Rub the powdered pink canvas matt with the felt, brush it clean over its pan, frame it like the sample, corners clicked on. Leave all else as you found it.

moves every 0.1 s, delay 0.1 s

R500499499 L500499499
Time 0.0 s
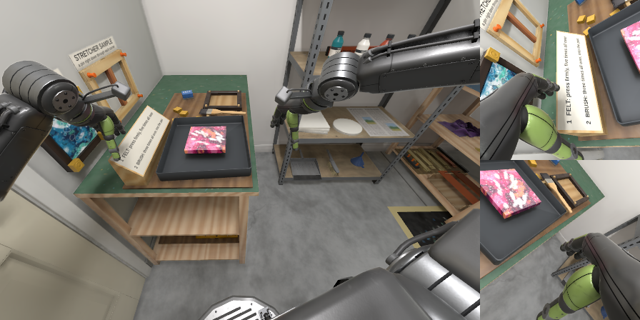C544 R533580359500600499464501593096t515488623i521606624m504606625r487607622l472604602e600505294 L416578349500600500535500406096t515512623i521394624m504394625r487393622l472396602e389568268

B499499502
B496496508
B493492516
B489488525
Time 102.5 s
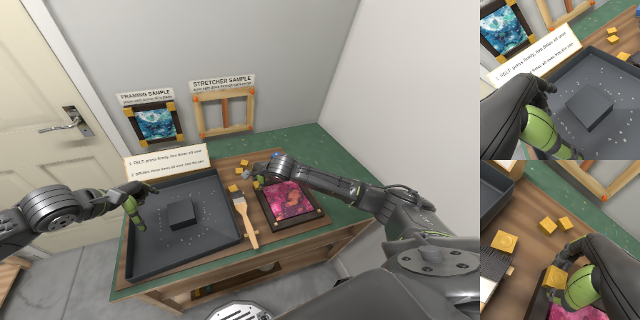C544 R517644363496600499473500596029t514521624i524565625m506566625r490543556l478542551e595594305 L436616320530595500502500400072t516512623i515394624m506456574r490460567l479461560e372570235

R501491497t500495499i500508500m500507500r500499501l500500501
R502484497t501495500i500509500m500509500r500498504l501498503
R502487499t501498500m500506500r500499503l501497504
R501494499t500501500i500502500m500502500r500498506l500499504
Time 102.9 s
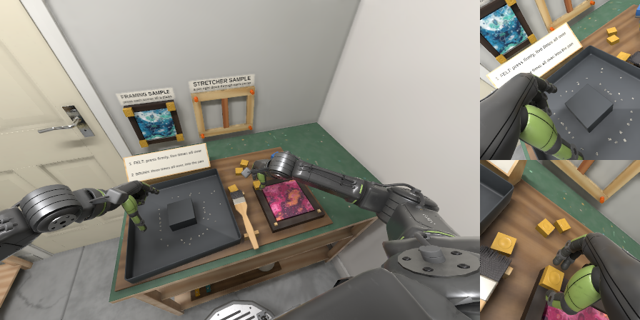C544 R517640363496600499473500596043t515517624i524575625m506576625r490542559l478539554e596593305 L436616320530595500502500400072t516512623i515394624m506456574r490460567l479461560e372570235

Rt500502500m500499500r500500504l500500502
Rr500500503l500500502
Rr500500502l501500502
Rt500501500r500500502
R499499500r500500502l501500502
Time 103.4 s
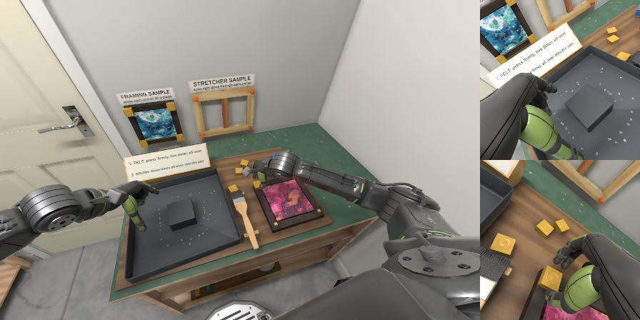C544 R517640362496600499473500596041t515519624i524574625m506574625r490541563l478540557e596593305 L436616320530595500502500400072t516512623i515394624m506456574r490460567l479461560e372570235

Rr500500502
hold
Rl500500501
Rr500499501
hold
Rt500511500i500488500m500489500
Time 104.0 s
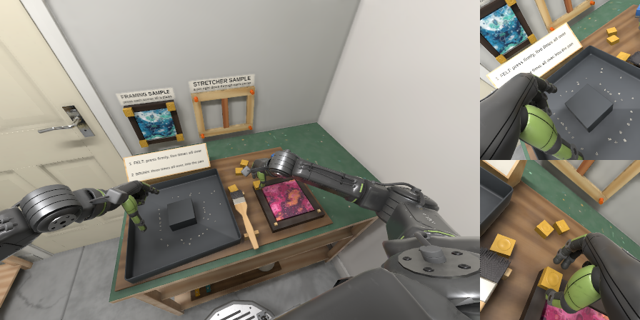C544 R517640363496600499473500596040t515519624i524574625m506574625r490540566l478540559e596593306 L436616320530595500502500400072t516512623i515394624m506456574r490460567l479461560e372570235

hold
Rt500511500i500487500m500488500
Rt500508500m500495500
Rt500503500m500495500
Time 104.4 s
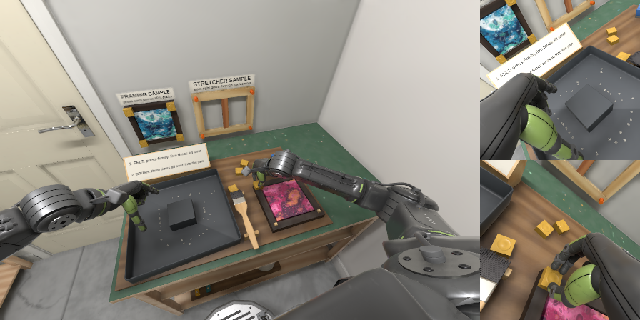C544 R517640363496600499473500596013t515532624i524560626m506562625r490540566l478540559e596593306 L436616320530595500502500400072t516512623i515394624m506456574r490460567l479461560e372570235

Rt500502500
Rt500502499i499497499
Rt501509497i499494498m500496498r500501498l501500498
Rt500502499i499498499m500499499r500500499l501500500
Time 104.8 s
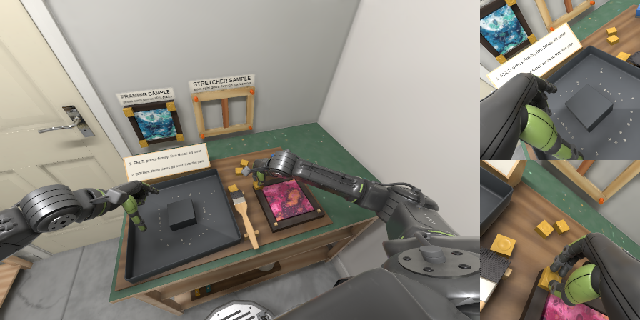C544 R517640363496600499473500596007t515535623i523557625m506558625r490540566l479540559e596593306 L436616320530595500502500400072t516512623i515394624m506456574r490460567l479461560e372570235

Rt500507498i499497499m500496498r500500498l500500499
Rt501510497i499495499m500495498r500500497l500500498
Rt501514495i499494498m499493497
Rt501510496m499495498r500500497l501501498
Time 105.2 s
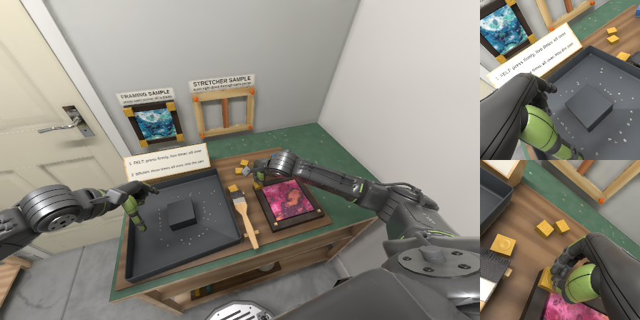C544 R517640363496600499473500596000t516544621i523553624m506553622r490540563l479540557e596593306 L436616320530595500502500400072t516512623i515394624m506456574r490460567l479461560e372570235

Rt499491504i501505502m500506503r500500502l500500502
Rt499490504r500501503l500500502
hold
R500500499t500496501r500500502l500500501
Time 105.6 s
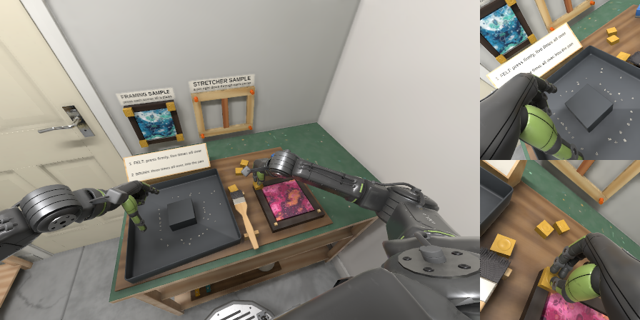C544 R517640363496600499473500596008t515536624i524558626m506559625r490541565l478540558e596593306 L436616320530595500502500400072t516512623i515394624m506456574r490460567l479461560e372570235

R500502499i500501500
R500505499
R501509499l501499501
R501514499
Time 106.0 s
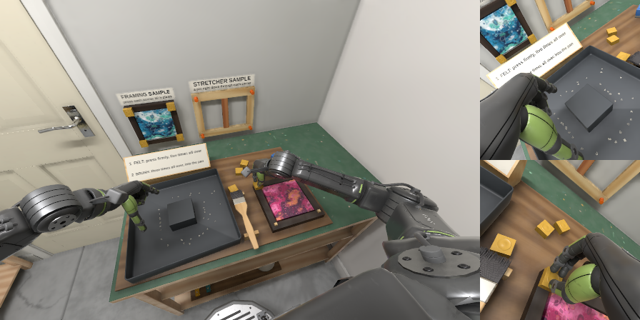C544 R517641364495600500473499596008t515534624i523558625m506558625r490540566l479539559e596593306 L436616320530595500502500400072t516512623i515394624m506456574r490460567l479461560e372570236

R501519499
R501521498
R502521498i501502500m501502501
R502517498
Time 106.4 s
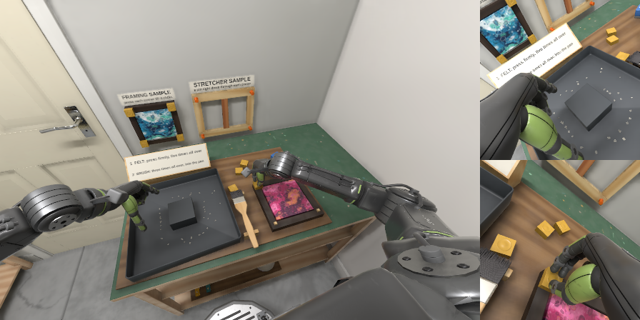C544 R517641365495600500473498596009t515534624i524558625m506558624r490540566l479539560e595594307 L435616320530595501502500400072t516512623i515394624m506456574r490460567l479461560e372570237

R502509498m501502502
R501505498t500501500
Ri500501500
Ri499500500
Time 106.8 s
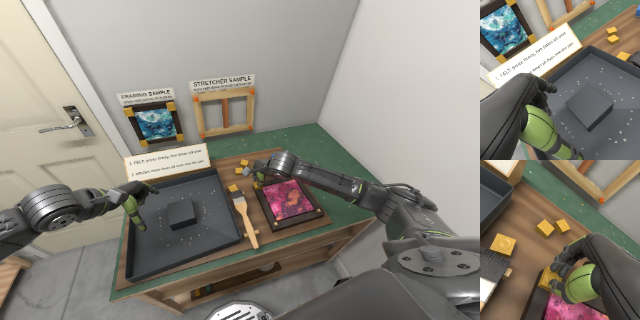C544 R517641363496600499473500596009t515534624i524560625m507558625r490540566l479539560e595594306 L436616320530595500502500400072t516512623i515394624m506456574r490460567l479461560e372570235

Rm500503502
Ri500499500
R500501498t500487500i500511500m500517501
R500494499500501500500t500473499i500520500m500532499
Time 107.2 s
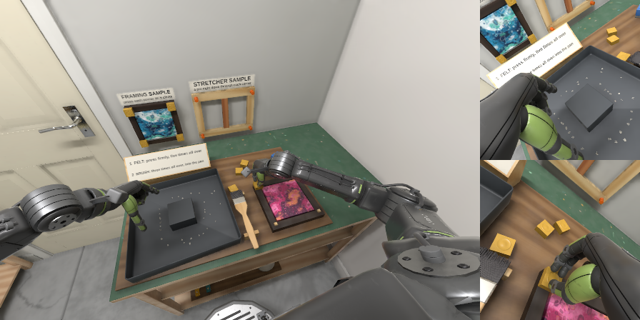C544 R517641363496600499473500596012t515534624i524561625m506560625r490540566l479539560e595594306 L436616320530595500502500400072t516512623i515394624m506456574r490460567l479461560e372570236

R499488501500505501500t500469499i500521500m499534499
R496486503501511501500t500484500i500514500m499517499
R494490504502515502500t500498500m500499500
R494495506502517502500m500492501
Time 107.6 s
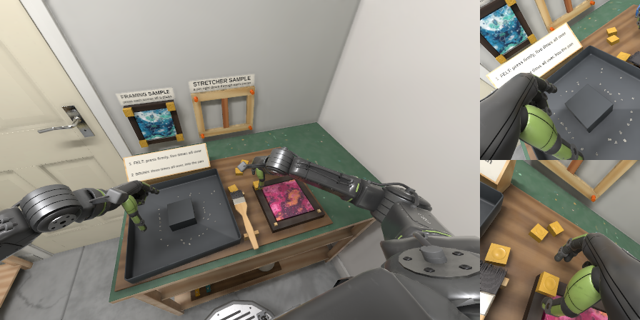C544 R515637364494600501487498599063t515508624i524582625m506589625r490540566l479539560e592595307 L436616320530595500502500400072t516512623i515394624m506456574r490460567l479461560e372570235

R494498507501518502500e481509507
R494498507501518502500m500497500
R494499506502518502500
R494500506502518502500
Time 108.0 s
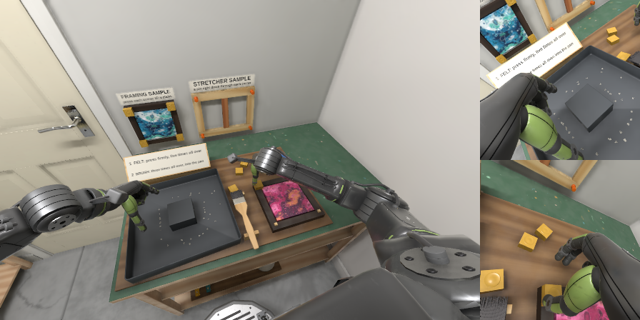C544 R512636368491599506518496598057t515511624i524582625m506582625r490540566l479539560e583600309 L436616320530595500502500400072t516512623i515394624m506456574r490460567l479461560e372570235

R493499506502518502500
R493499506502518502500
R494499506502518502500
R494499507501518501500
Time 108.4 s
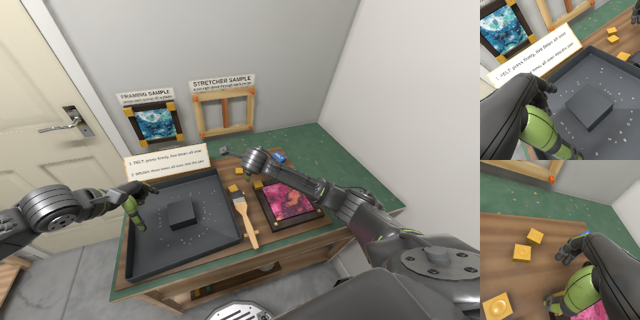C544 R509636372490599511545495589056t515511624i524582625m506582625r490540566l479539560e573604311 L436616320530595500502500400072t516512623i515394624m506456574r490460567l479461560e373570235

R494500507501517501500
R494500506502517502500
R494499506502518502500
R493499506502518502500e474499506
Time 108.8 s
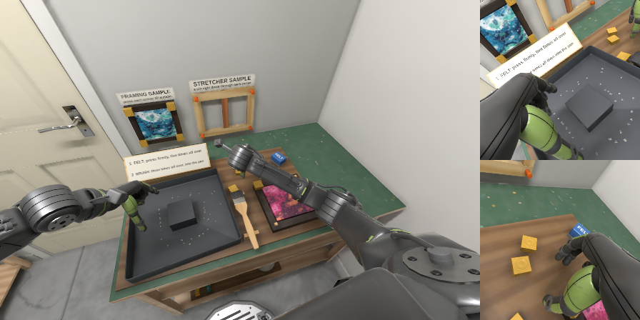C544 R507636375491598515565494576056t515511624i524582625m506582625r490540566l479539560e562606313 L436616319530595500502500400072t516512623i515394624m506456574r490460567l479461560e373570235

R493499506502518502500
R494499507502518502500
R494500507501518502500
R494500507501518502500
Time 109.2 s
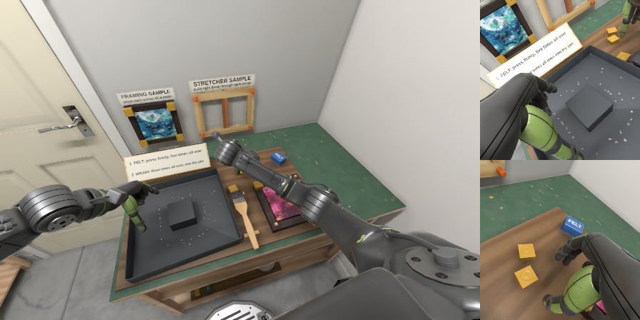C544 R504636379493598519583495555056t515511624i524582625m506582625r490540566l479539560e550605314 L436616319530595500502500400072t516512623i515394624m506456574r490460567l479461560e373570235

R494499506502518502500
R494499506502517502500
R493499506502517502500
R494499507502518502500
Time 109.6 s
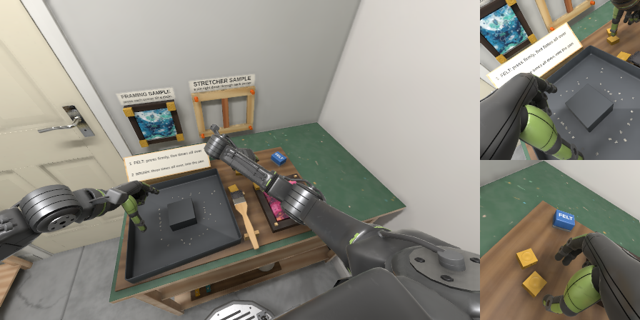C544 R501636382495597524595497531056t515511624i524582625m506582625r490540566l479539560e538602316 L436616319530595500502500400072t516512623i515394624m506456574r490460567l479461560e373570235

R494500507501517502500
R494503506501516502500
R496506504501513502500
R498508502501508501500
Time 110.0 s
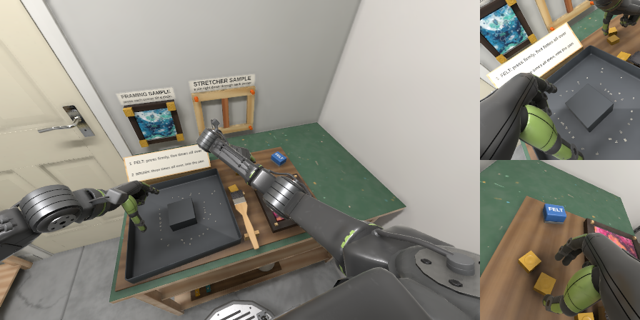C544 R498638385499597526600500506056t515511624i524582625m506582625r490540566l479539560e528597317 L436616319530595500502500400072t516512623i515394624m506456574r490460567l479461560e373569235

R500507500501503501500
R501503499
R502501499500500500500
hold
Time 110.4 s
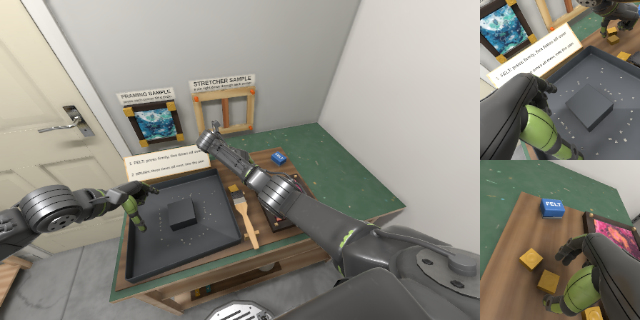C544 R498640385499596527600500504056t515511624i524582625m506582625r490540566l479539560e526596316 L436616319530595500502500400072t516512623i515394624m506456574r490460567l479461560e373569235

hold
R501503500t500505500i500495500m500495500
R502509501
R502514501t500505500i500495500m500495500
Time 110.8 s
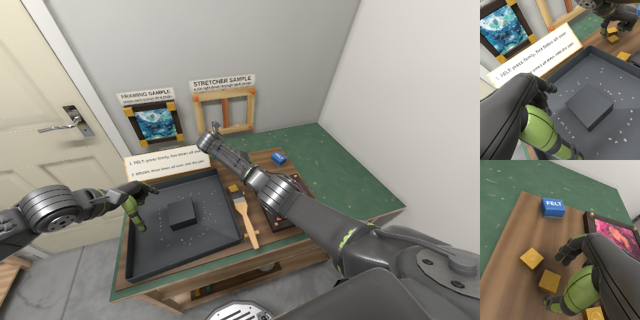C544 R498643386499596527600500505048t515515624i524578625m506578625r490540566l479539560e525596316 L436616319530595500502500400072t516512623i515394624m506456574r490460567l479461560e373569235

R502515501t500504500i500495500m500495500
R502513500t500504500i500495500m500495500
R502509499t500504500i500495500m500495500
R501505499t499504500i500495500m500495500
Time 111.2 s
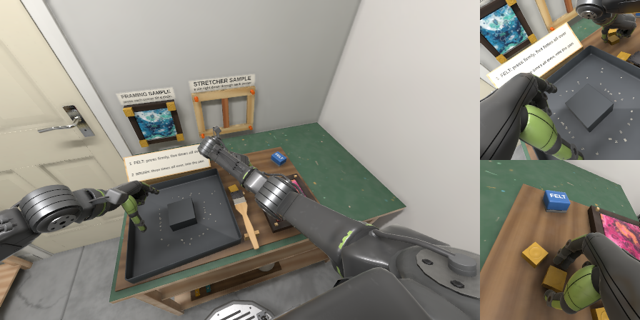C544 R498648386499596526600500505040t516518624i524573625m506573625r490540566l479539560e524596315 L436616319530595500502500400072t516512623i515394624m506456574r490460567l479461560e373569235

R501501499t499504500i500495500m500495500
Rt500504500i500495500m500495500
Rt500504500i500495500m500495500
Rt500501500i500495500m500495500
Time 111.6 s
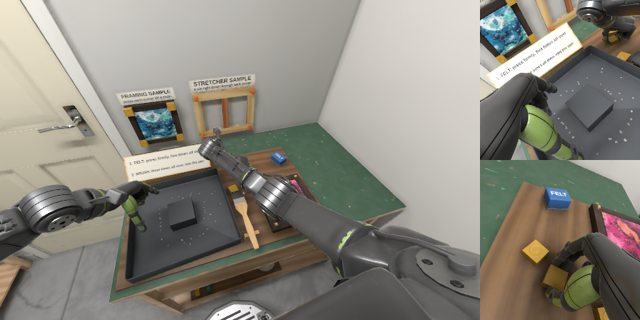C544 R498649386499596527600500505031t515522624i524567626m506567626r490540566l479539560e524597315 L436616319530595500502500400072t516512623i515394624m506456574r490460567l479461560e373569235

Rt501506499i500497499m500498499
Rt502520495i499491497m500492496r500500498l500501498
Rt503534489i498486495m500487494r500500497l500500497
Rt504536486i497483494m499484493l501500497
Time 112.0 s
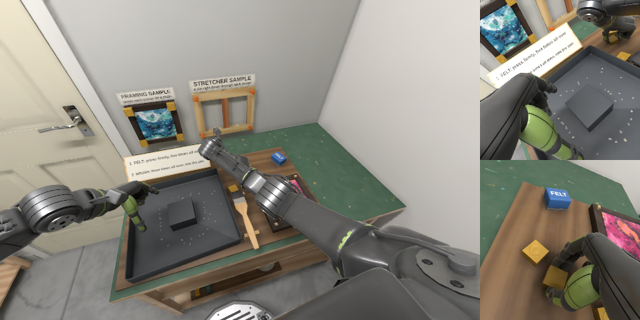C544 R498649386499596527600500505027t515524624i524566625m506566625r490540565l479539558e524597315 L436616319530595500502500400072t516512623i515394624m506456574r490460567l479461560e373569235

Rt504536486i497482494m499483493r500500497l501500497
Rr500500497
R502498499i498481494l500500498
Rr500500497l500500498
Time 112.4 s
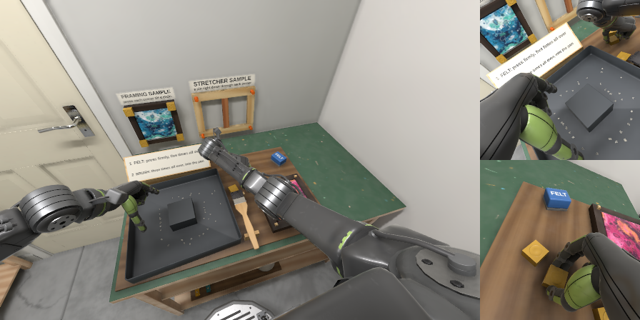C544 R498649386499596527600500505027t515525624i523567625m506566625r490540561l479539555e524597315 L436616319530595500502500400072t516512623i515394624m506456574r490460567l479461560e373569235

hold
Rr500501497l500501498
hold
R501495499
R501487499r500501498l500501499
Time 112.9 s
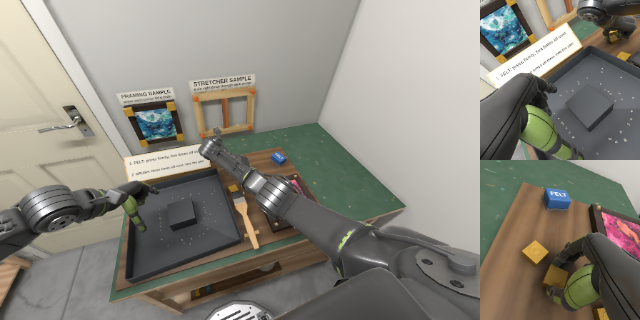C544 R498649386499596527600500505027t515525624i523566625m506566625r490541558l479540553e524597315 L436616319530595500502500400072t516512623i515394624m506456574r490460567l479461560e373570235

R506476499500499500500
R514465498500498500500e522501507
R524469496500497500500r499501499l500501499
R533483494500496501500e530518495
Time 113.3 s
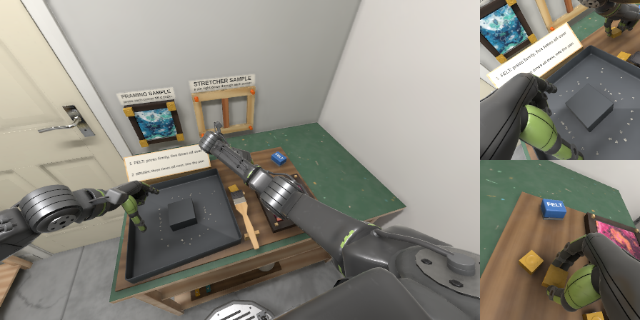C544 R502637386498596527600500507027t515525624i523566625m506566625r490541556l478541552e534598317 L436616319530595500502500400072t516512623i515394624m506456574r490460567l479461560e373569235

R540495492500495501500e523529482
R547498492500495500500e526530478
R552499491500495499500e534524480
R555500491500494499500
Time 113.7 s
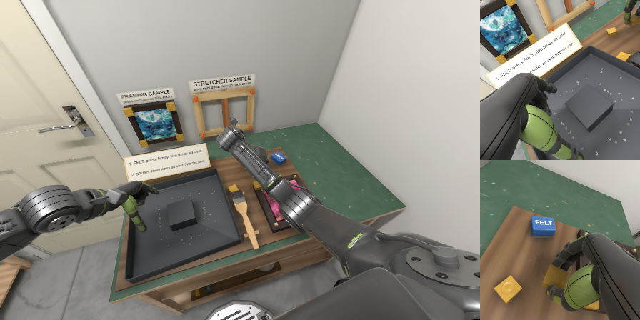C544 R520635383496596526599501514027t515525624i523566625m506566625r490542556l478542551e547610309 L436616319530595500502500400072t516512623i515394624m506456574r490460567l479461560e373569235

R554499491501494500500
R553499491500494500500
R552499491500494500500
R549500491500494500500
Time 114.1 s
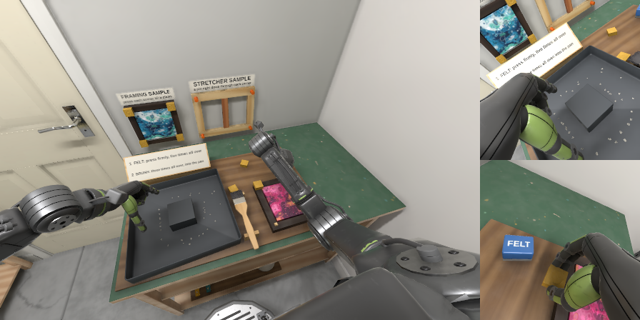C544 R543635379493596526597501523027t515525624i523566625m506566625r490542556l478542551e567615301 L436616319530595500502500400072t516512623i515394624m506456574r490460567l479461560e372570235

R545501491500495499500e541499482
R530505494500497499500
R514510497500498500500
R504508499
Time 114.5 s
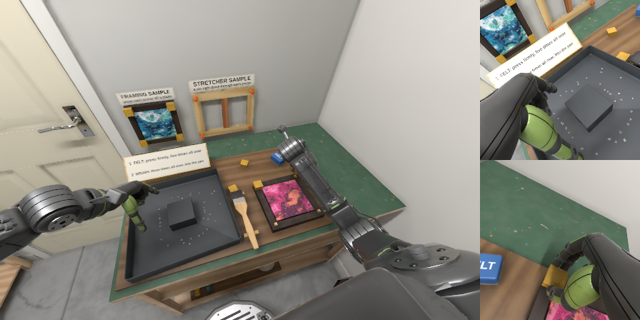C544 R559637377492596525595500530027t515525624i523566625m506566625r490542556l478542551e578615295 L435616320530595500502500400072t516512623i515394624m506456574r490460567l479461560e372570235

hold
hold
hold
hold
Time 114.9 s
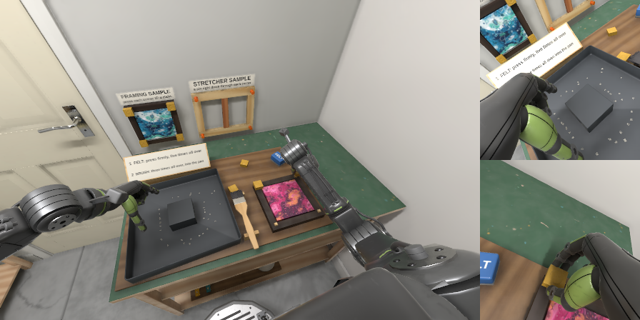C544 R559639376492596525595500530027t515525624i523566625m506566625r490542556l478542551e579615294 L436616320530595500502500400072t516512623i515394624m506456574r490460567l479461560e372570235

hold
R499499499
hold
R499499499
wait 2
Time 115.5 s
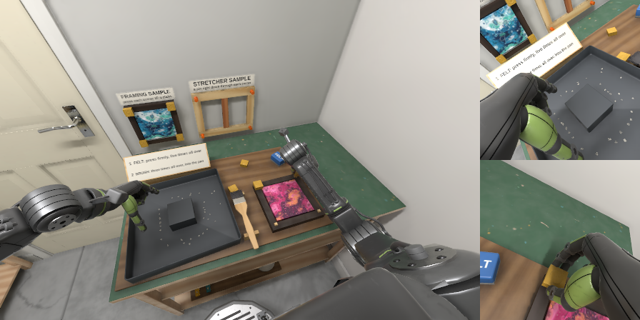C544 R559639376492596525595500530027t515525624i523566625m506566625r490542556l478542551e579615295 L436616320530595500502500400072t516512623i515394624m506456574r490460567l479461560e372570235

R498502498
R497505497501499500500t503535486r500501500
R498507497
R499507498
